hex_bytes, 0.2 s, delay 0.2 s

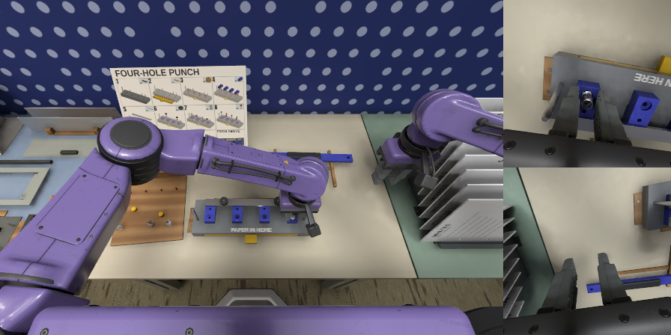R 323 496 290, 0 100 0, -100 0 0, 29. L 119 639 251, 0 100 0, -100 0 0, 23. Base. Head 0 57. Camera 713, 0 84 54, 100 0 0

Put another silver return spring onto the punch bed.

800800800800800800AE27FE7FA78C800800800C7B800800800800800
